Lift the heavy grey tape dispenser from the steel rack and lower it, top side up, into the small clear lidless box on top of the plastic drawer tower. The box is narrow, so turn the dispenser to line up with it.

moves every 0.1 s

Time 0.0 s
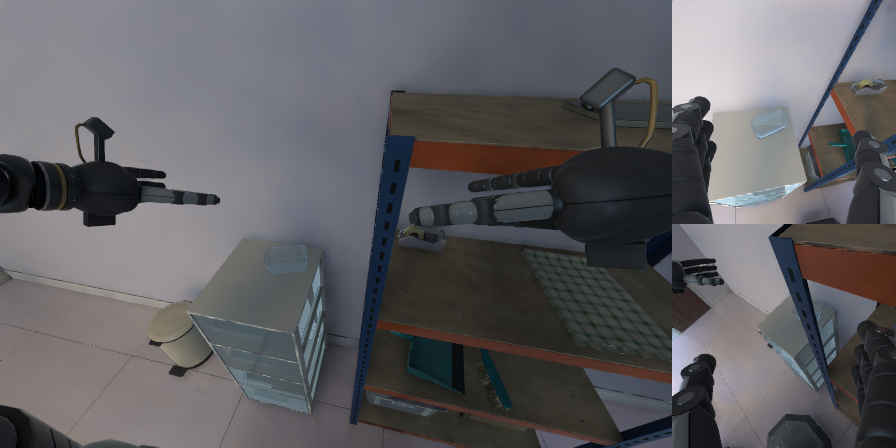C538 R536540309436550559576527560126t500425645i523574647m500574647r477574647e641544246 L428558347538551577591496458126t500576645i523426647m500426647r477426647e359548235

R500499498 L500499498
Li500498499r500498499
Li500490495r500490495
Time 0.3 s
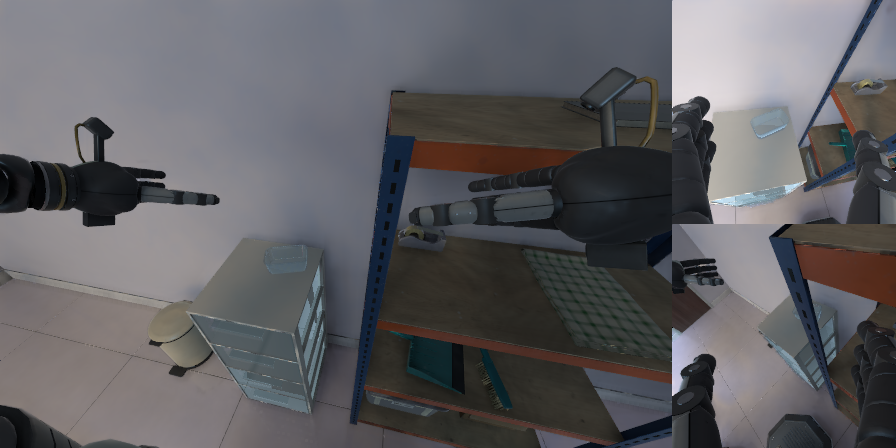C538 R536540309436550559576527560126t500425645i523574647m500574647r477574647e641544246 L427558347538551577591496458126t500576645i523425646m500426647r477425646e359548235

L501499499i500486493r500486493
Li500480489r500480489
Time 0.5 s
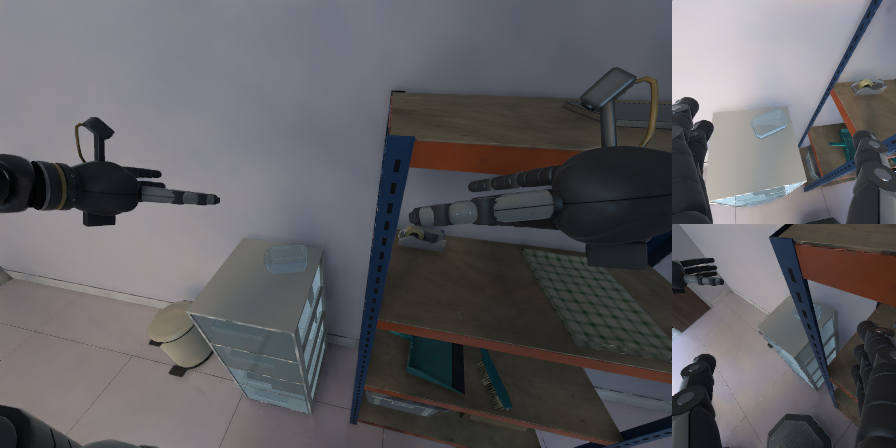C538 R536540309436550559576527560126t500425645i523574647m500574647r477574647e641544246 L428558347538551577591496458126t500576645i523415641m500426647r477415641e359548236

R501500499 Li500485491r500485491
Li500487491r500487491
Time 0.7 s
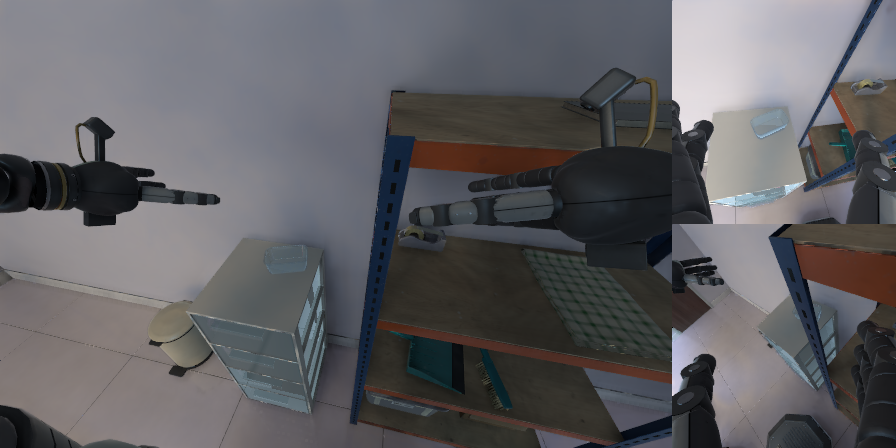C538 R536540309436550559576527560126t500425645i523574647m500574647r477574647e641544246 L428558348538551577591496458126t500576645i523405635m500426647r477405635e359548236

Li500491493r500491493
hold
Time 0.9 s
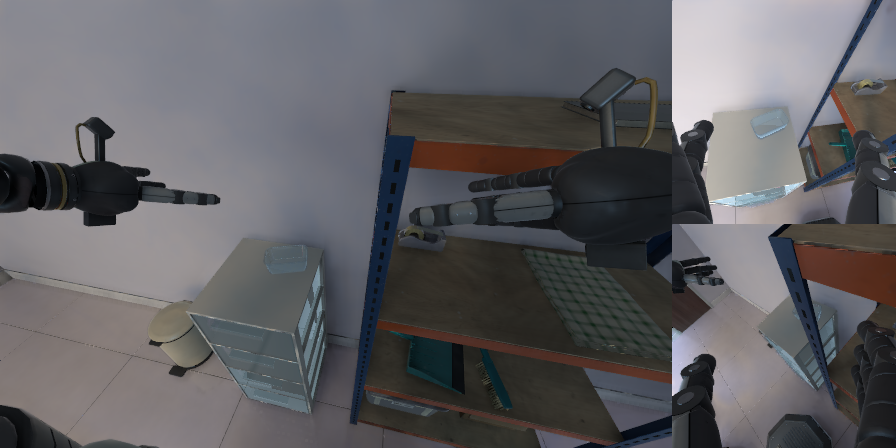C538 R536540309436550559576527560126t500425645i523574647m500574647r477574647e641544246 L428558348538551577591496458126t500576645i523399630m500426647r477399630e359548236

hold
L501500499499500499500t500496500m500504500
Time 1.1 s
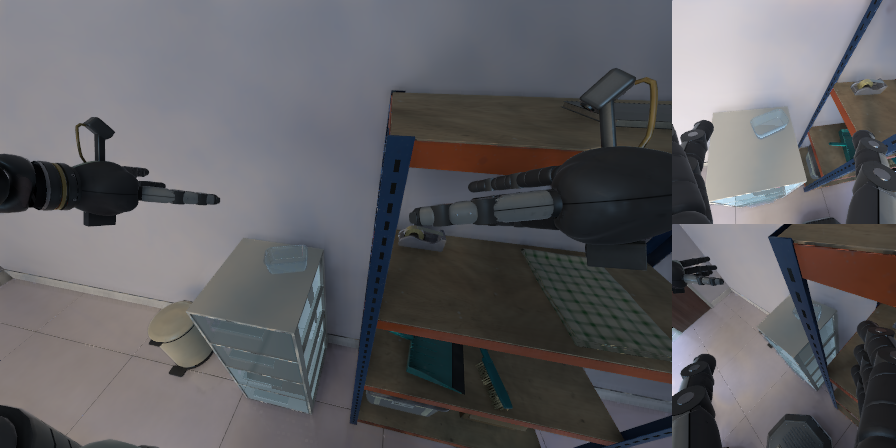C538 R536540309436550559576527560126t500425645i523574647m500574647r477574647e641544246 L428558348539551577591495458126t500575645i523398630m500426647r477398630e359548236

L503501500498500497500t500493500m500508500
L507504502496500494500t500490500m500510500
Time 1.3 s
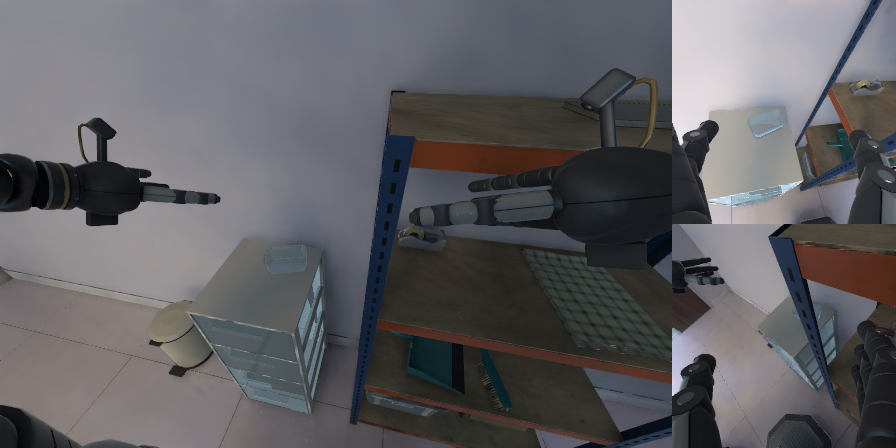C538 R536540309436550559576527560126t500425645i523574647m500574647r477574647e641544246 L429558348540551576590492458120t500570645i523398630m500432647r477398630e359548236

L510506504494499491500t500489500m500510500
L513508506492499488500t500491500m500510500
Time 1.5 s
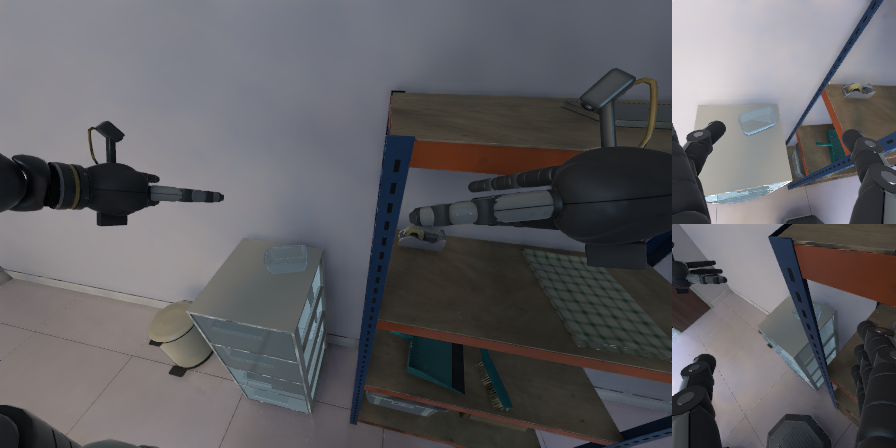C538 R536540309436550559576527560126t500425645i523574647m500574647r477574647e641544246 L431560349543552574590482460108t500564646i523398630m500439647r477398630e358548239

L515509507490498486500t500492500m500510500
L517511507489498486500t500494500m500511500
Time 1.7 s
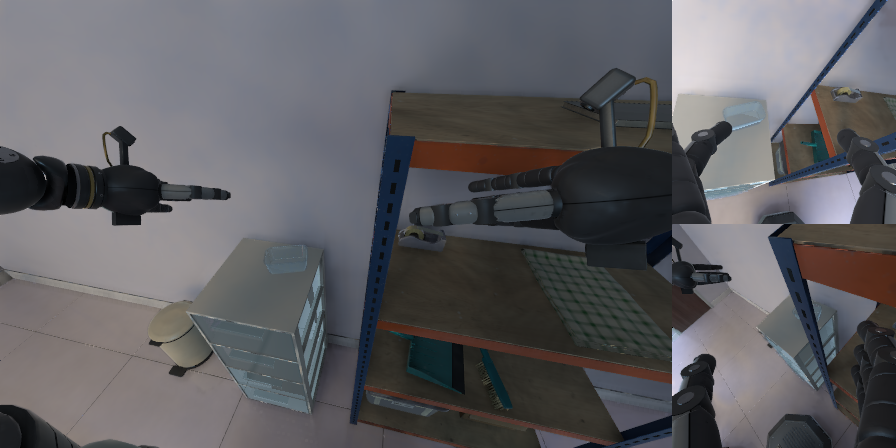C538 R536540309436550559576527560126t500425645i523574647m500574647r477574647e641544246 L435562351548553570588469463097t500560646i523398630m500445647r477398630e358549242

L518511508489498486500t500494499m500511500
L519511508488498486500t500494499m500511500
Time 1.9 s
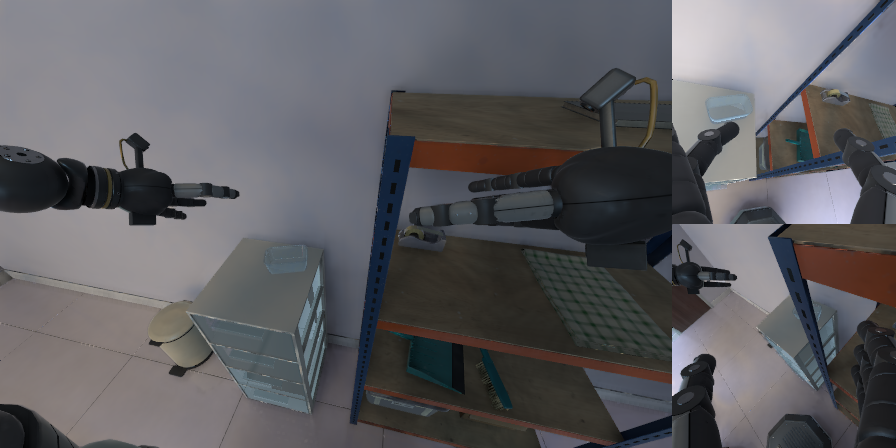C538 R536540309436550559576527560126t500425645i523574647m500574647r477574647e641544245 L439565353553553566584457468087t500556645i523398630m500452647r477398630e358549246

L520512508487497487500t500493499m500511500
L521513509487497487500t500492500m500512500
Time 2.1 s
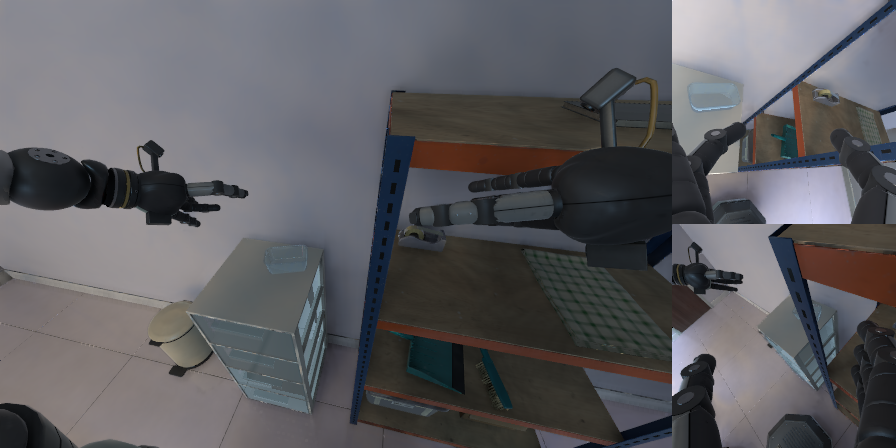C538 R536540309436550559576527560126t500425645i523574647m500574647r477574647e641544245 L443568355557554562580446474077t500553645i523398630m500458647r477398630e358549252

L522514509487497487500t500491500m500512500
L523514510487496488500t500491500m500512500
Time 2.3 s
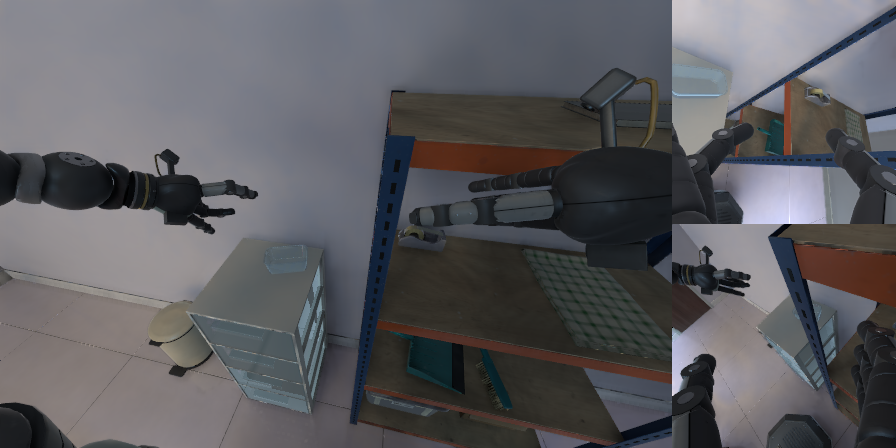C538 R536540309436550559576527560126t500425645i523574647m500574647r477574647e641544245 L448571357561555558575436483065t500548645i523398630m500465647r477398630e358550257

L524514510487495488500t500491500m500511500
L525514511486495489500t500491500m500505500
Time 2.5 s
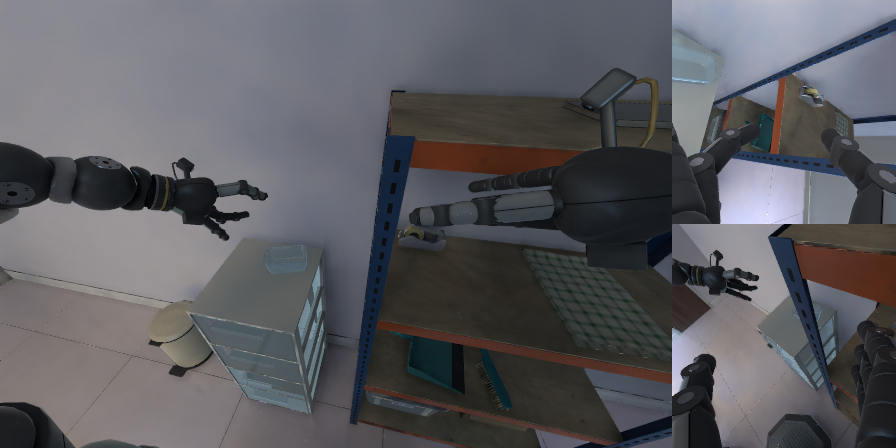C538 R536540309436550559576527560126t500425645i523574647m500574647r477574647e641544245 L453575360563555554569428493054t500543645i523398630m500472647r477398630e359551264

L526514511486496489500t500491500m500505500
L528515512486495489500t500490500
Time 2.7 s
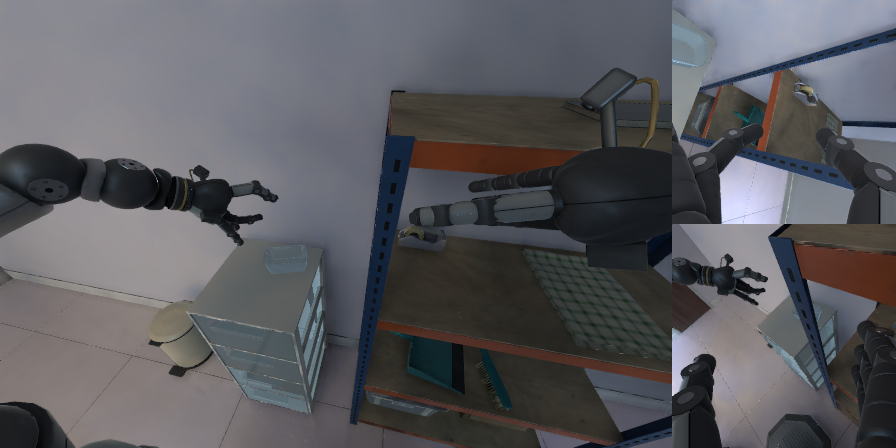C538 R536540309436550559576527560126t500425645i523574647m500574647r477574647e641544245 L459578363566556550563422503047t500538645i523398630m500474647r477398630e360553271

L529517512486495490500t500489500
L530516512486495490500t500499499i500499499m500503499r500499499
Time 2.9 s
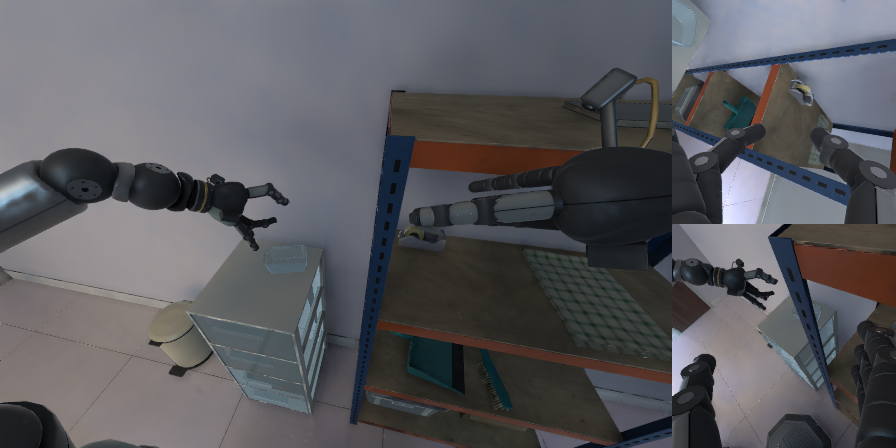C538 R536540309436550559576527560126t500425645i523574647m500574647r477574647e641544245 L466582366569556547556419514040t500533645i523398630m500475647r477398630e363556279

L531516513485494490500t500492498i500501500m500513496r500501500
L533516514485494491500t500498500i500499499m500499500r500499499
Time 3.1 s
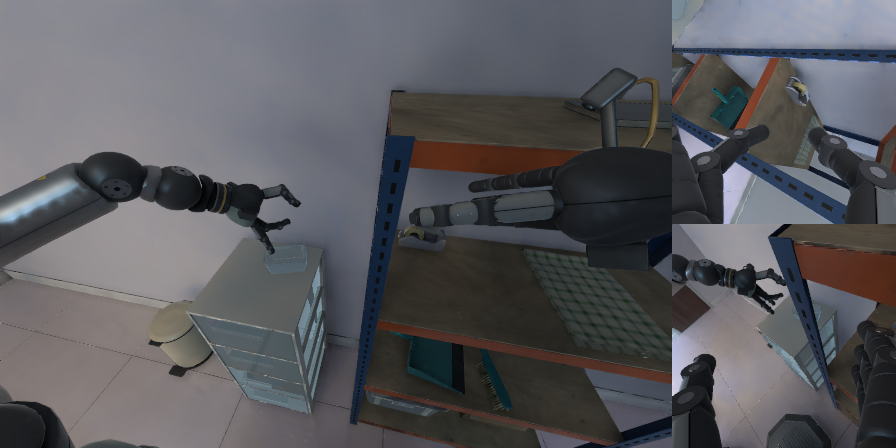C538 R536540309436550559576527560126t500425645i523574647m500574647r477574647e641544245 L473586369571556543549417527032t500531644i523400632m500481645r477400632e366558286

L534517515485494492500t500496500m500496501
L535517515485494492500t500499500m500497501e523512535
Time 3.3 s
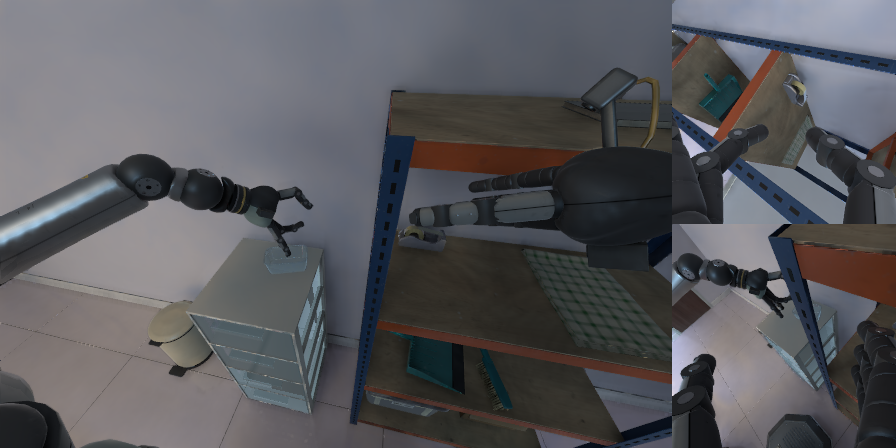C538 R536540309436550559576527559126t500425645i523574647m500574647r477574647e641544245 L481590372572556540543418539035t500529645i523400632m500477646r477400632e371562294

L536517515485494492500t500497500i500496496m500497500r500496496e525510534
L536516516485494492500i500497497m500498500r500497497
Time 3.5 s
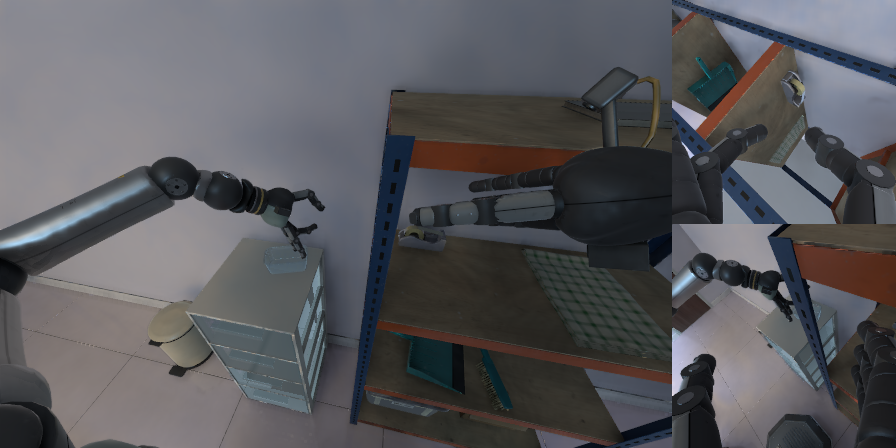C538 R536540309436550559576527559126t500425645i523574647m500574647r477574647e641544245 L489593376574556536536421550034t500528644i523400631m500476646r477400631e376564301

L537516516485494492500r500497497
L537517515485494493500i500498498r500498498
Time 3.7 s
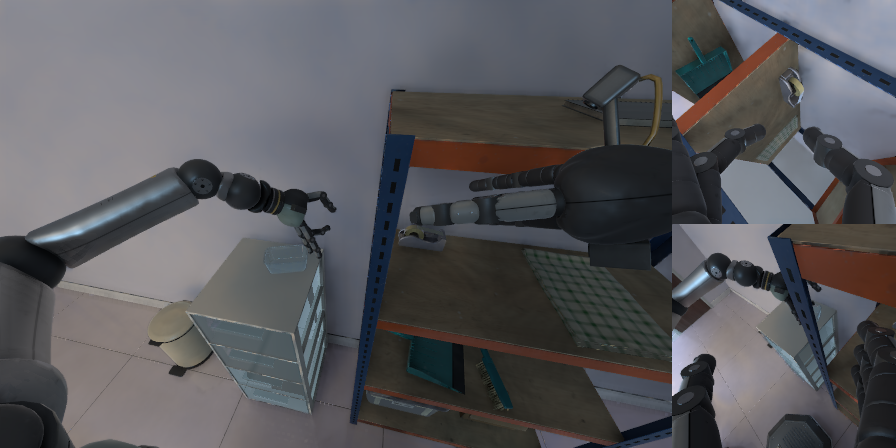C538 R536539308436550559576527559126t500425645i523574647m500574647r477574647e641544245 L495596379576556534530424558034t500527644i523400631m500475646r477400631e382567308

L537516514484494493500
L537515514484493493500i500496497r500496497
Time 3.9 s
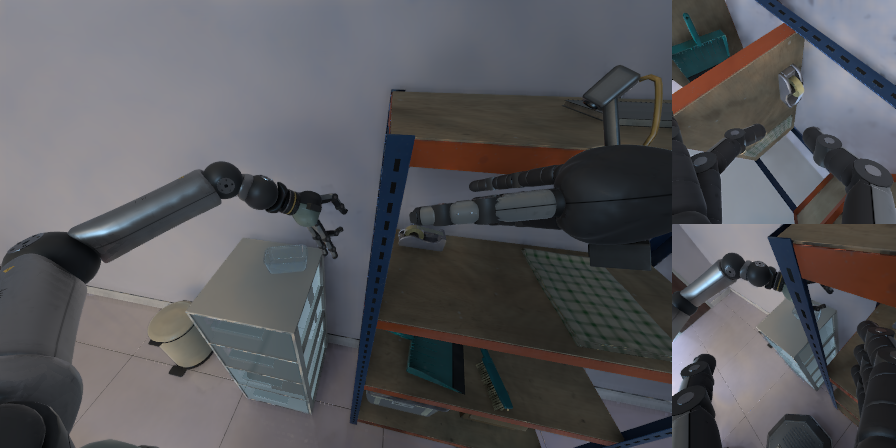C538 R536539308436550559576527559126t500425645i523574647m500574647r477574647e641544245 L505601383577556529522433571034t500527644i523400632m500475646r477400632e389570314

L536515513484493494500
L536515512484493494500i500498498r500498498
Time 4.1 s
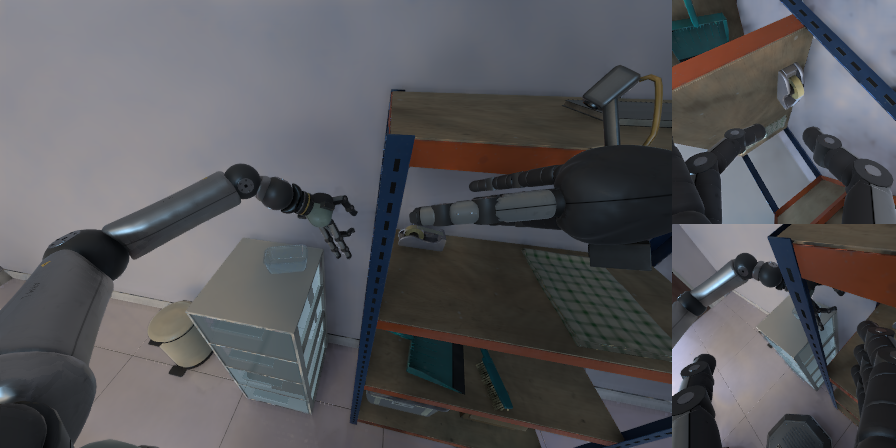C538 R536539308436550559576527559126t500425645i523574647m500574647r477574647e641544245 L513604386579556526515441580034t500527644i523398629m500475646r477398629e397573319

L536514512484492495500
L535514512485492495500
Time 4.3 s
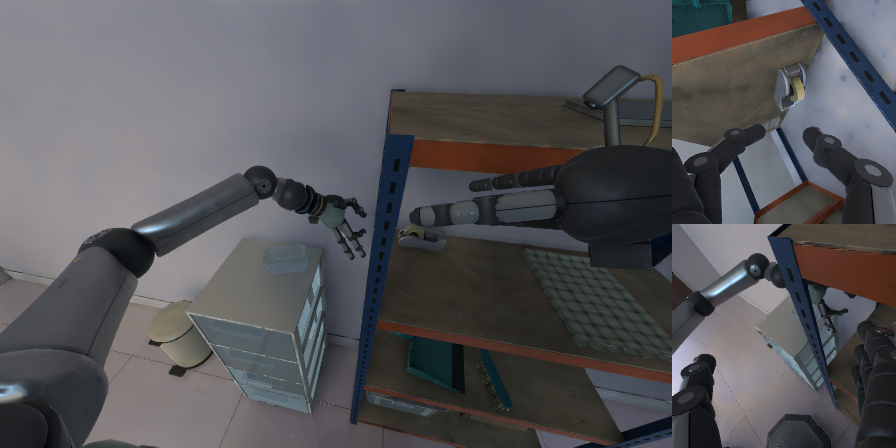C538 R536539308436550559576527560126t500425645i523574647m500574647r477574647e641544245 L521608389579556524508451587034t500527644i523398629m500475646r477398629e404575323

L535514511485492495500
L533513509484492495500
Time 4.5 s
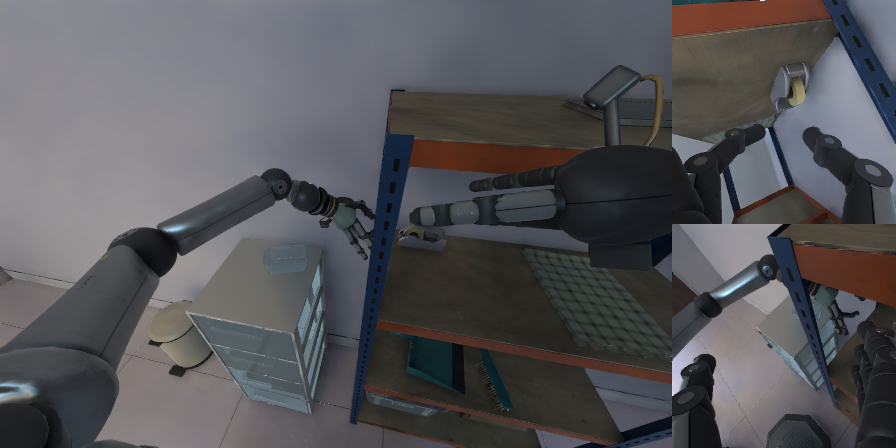C538 R536539308436550559576527559126t500425645i523574647m500574647r477574647e641544245 L529611392580556522501462593034t500527644i523398629m500475646r477398629e412577326

L533512509484492495500
L533512508485491495500
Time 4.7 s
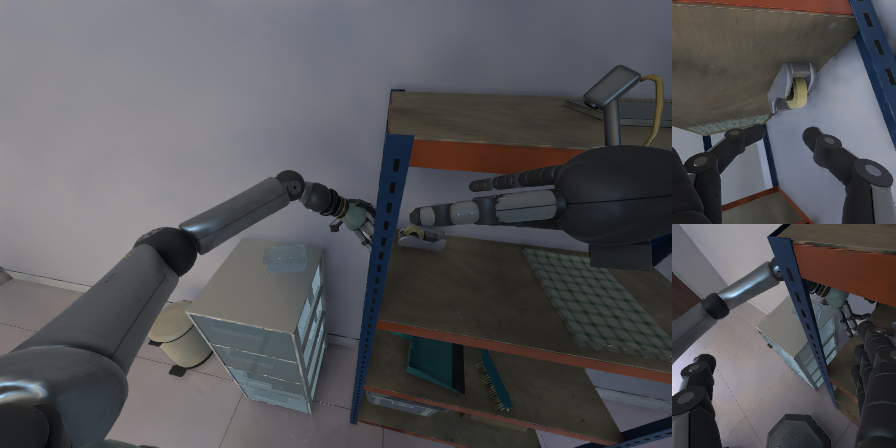C538 R536539308436550559576527560126t500425645i523574647m500574647r477574647e641544245 L536614394581556520494474596034t500527644i523398629m500475646r477398629e420579329

L532512507485491495500
L528511506486492496500
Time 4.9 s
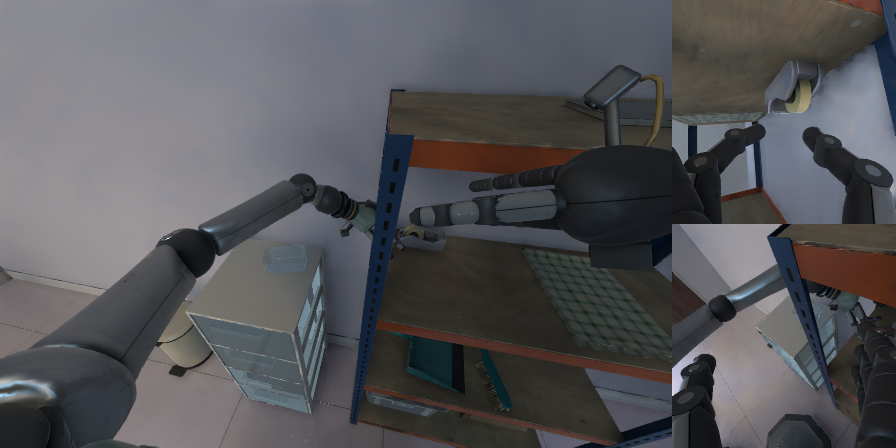C538 R536539308436550559576527560126t500425645i523574647m500574647r477574647e641544245 L544617396581555519487486598034t500527644i523398629m500475646r477398629e428581330

L524509505488493497500
L518506504491495497500
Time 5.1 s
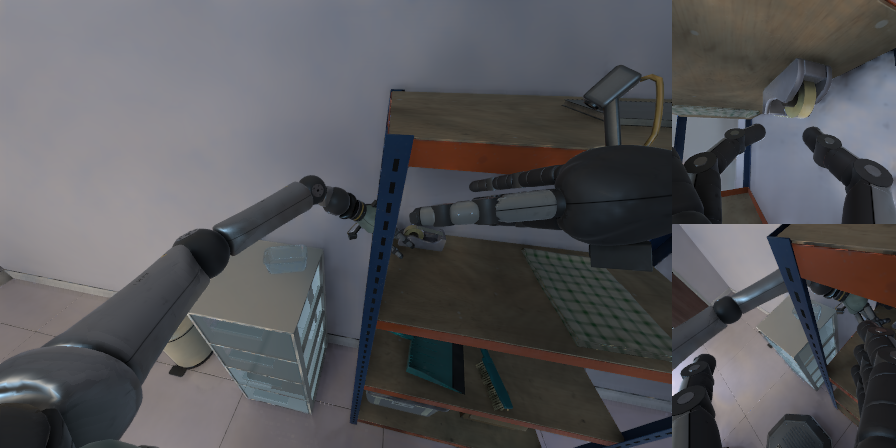C538 R536539308436550559576527560126t500425645i523574647m500574647r477574647e640544245 L549619397582555518482495598034t500527644i523398629m500475646r477398629e435582331

L512503502494496498500
L505501500497498499500
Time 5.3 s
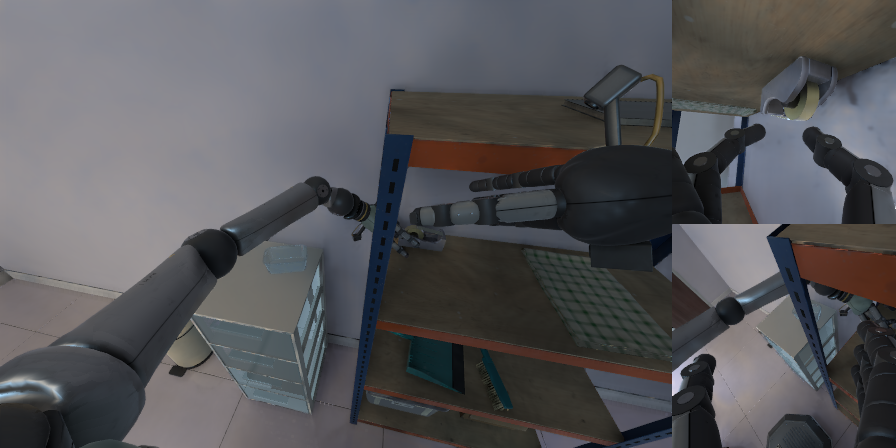C538 R536539308436550559576527560126t500425645i523574647m500574647r477574647e640544245 L551620397582555518479499598034t500527644i523398629m500475646r477398629e438582331

L501500499499499499500
hold
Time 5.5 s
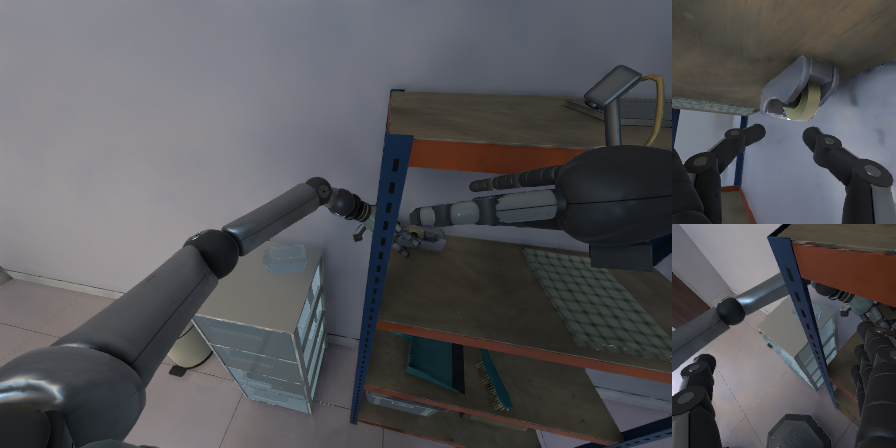C538 R536539308436550559576527560126t500425645i523574647m500574647r477574647e641544245 L551620397582554518479500598034t500527644i523398629m500475646r477398629e439582331

L498499499500500500500
hold
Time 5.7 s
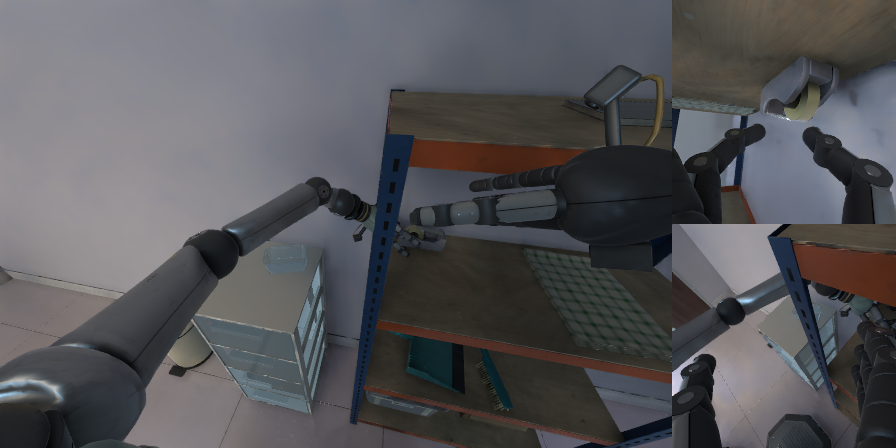C538 R536539308436550559576527560126t500425645i523574647m500574647r477574647e641544245 L551620398582554518479500598034t500527644i523398629m500475646r477398629e439582331

hold
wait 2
L498498498
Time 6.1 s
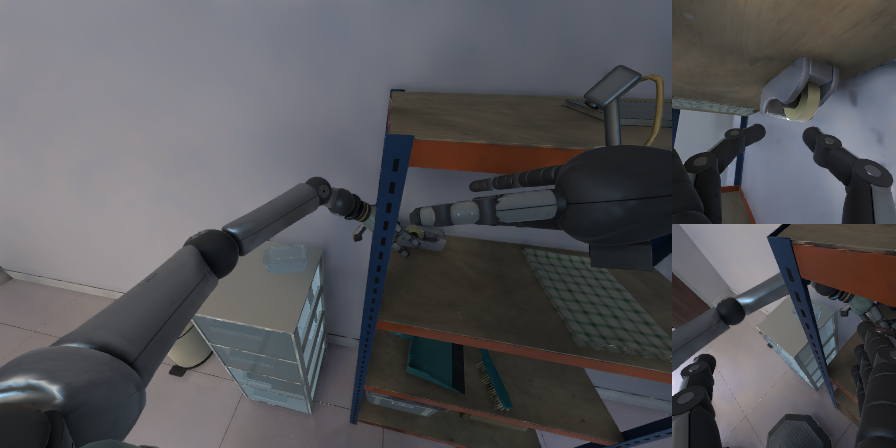C538 R536539308436550559576527560126t500425645i523574647m500574647r477574647e641544245 L551620397582554518479500598034t500527644i523398629m500475646r477398629e439582331

hold
hold
hold
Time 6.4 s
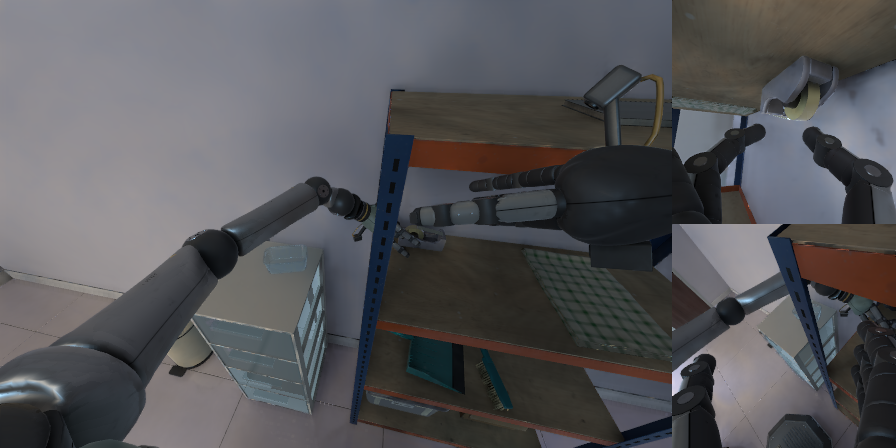C538 R536539308436550559576527560126t500425645i523574647m500574647r477574647e641544245 L551620397582554518479500598034t500527644i523398629m500475646r477398629e439582331

L504498503t500501500m500499500
L511497507
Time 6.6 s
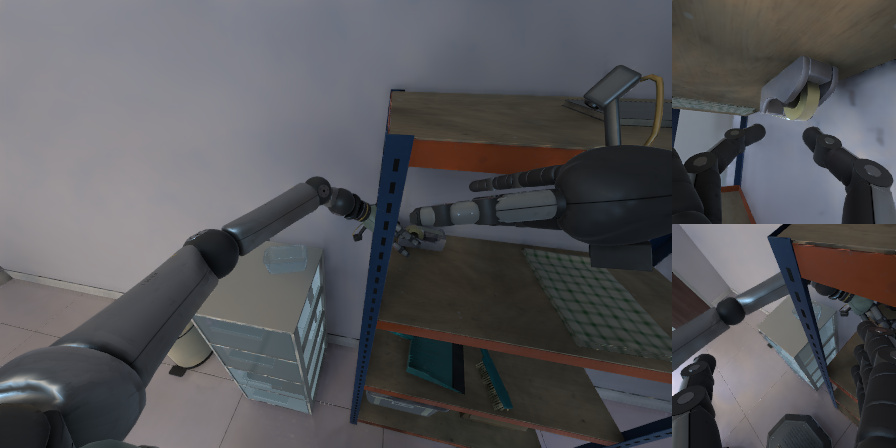C538 R536539308436550559576527560126t500425645i523574647m500574647r477574647e641544245 L552620398582554518479500598034t500527644i523398629m500475646r477398629e440582331

L518497512500501500500
L524499515
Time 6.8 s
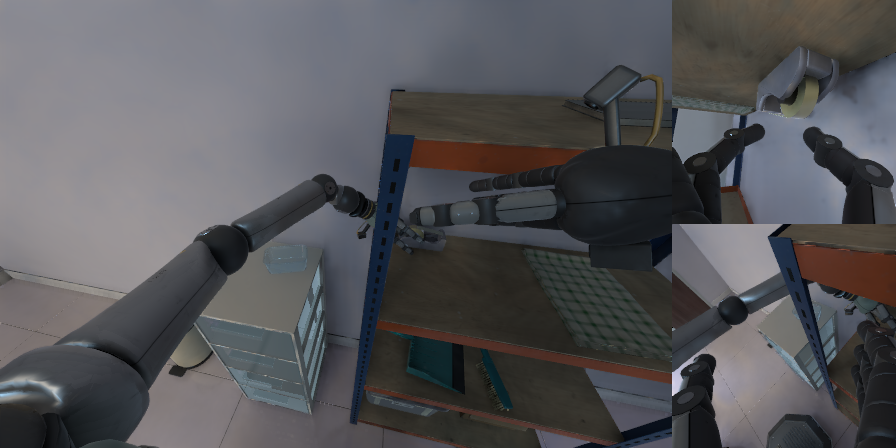C538 R536539308436550559576527560126t500425645i523574647m500574647r477574647e641544245 L556619401582554517480500598036t500527644i523398629m500474646r477398629e447579332

L525502514
L523505511500500500500
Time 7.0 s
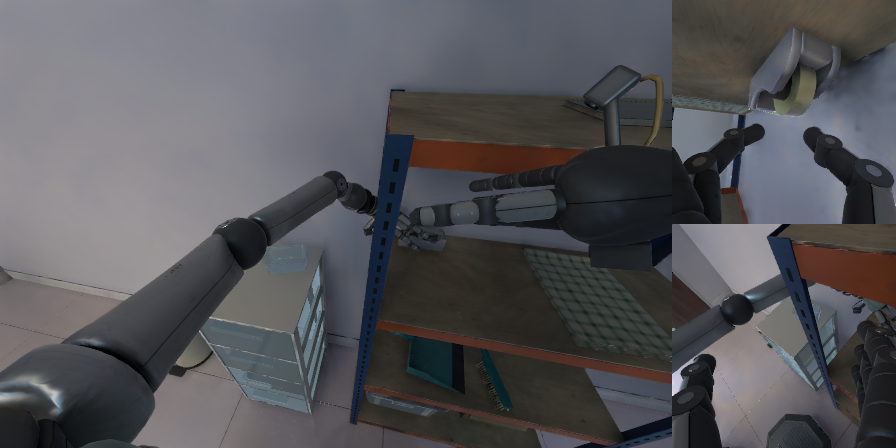C538 R536539308436550559576527559126t500425645i523574647m500574647r477574647e640544245 L562620404582554516480500598036t500528644i523398629m500474646r477398629e456575332

R498499498 L516507507
L510508503
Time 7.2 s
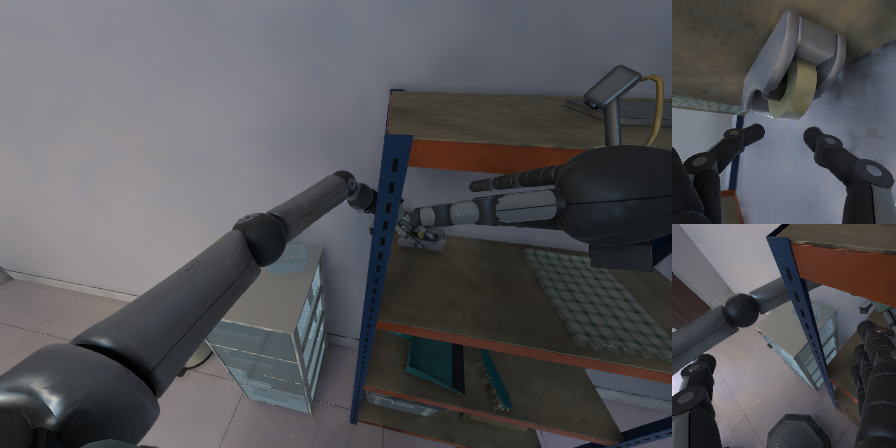C538 R536539308436550559576527560126t500425645i523574647m500574647r477574647e640544245 L566622406582554516481501598036t500528644i523398629m500474646r477398629e466572331

L505510501
L502508499501500500500
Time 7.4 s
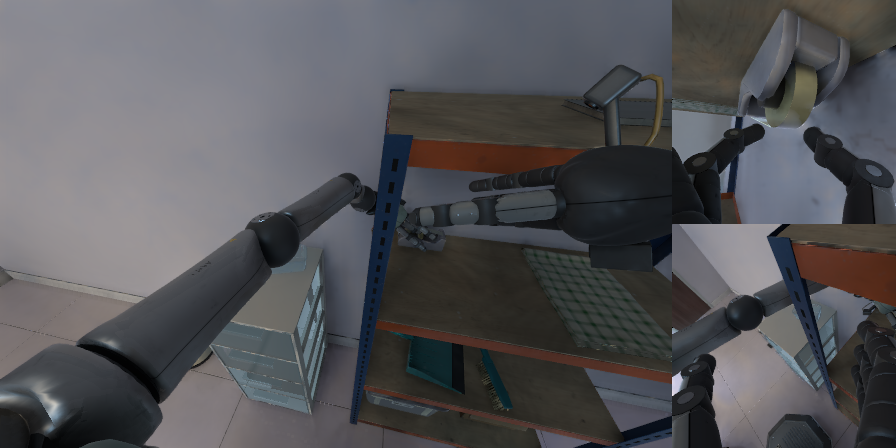C538 R536539308436550559576527560126t500425645i523574647m500574647r477574647e640544245 L568624407582554516481500598036t500528644i523398629m500474646r477398629e472571329

L500505498
hold
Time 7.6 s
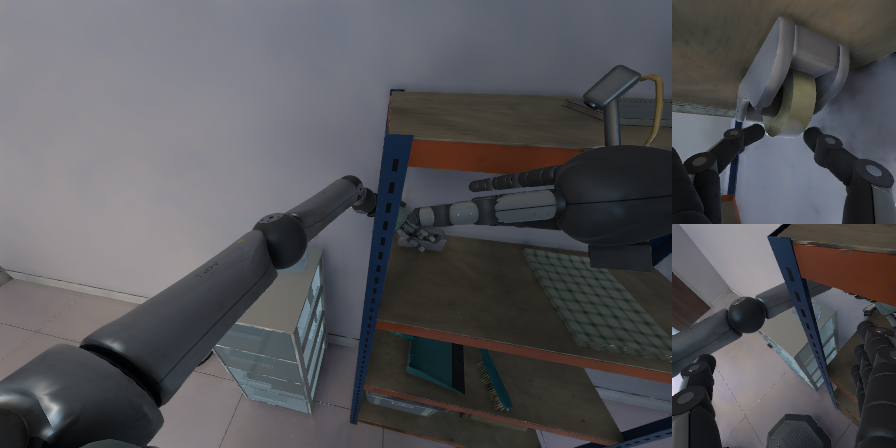C538 R536539308436550559576527560126t500425645i523574647m500574647r477574647e640544245 L568626408582554516481500598036t500528644i523398629m500474646r477398629e475571328

hold
hold
hold
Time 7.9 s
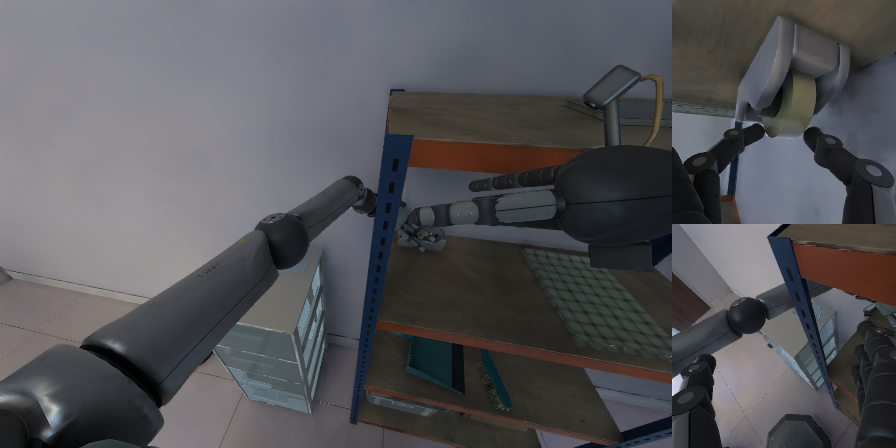C538 R536539308436550559576527560126t500425645i523574647m500574647r477574647e640544245 L569626408582554516481500598036t500528644i523398629m500474646r477398629e475571328

hold
L497500495t500498500m500503500
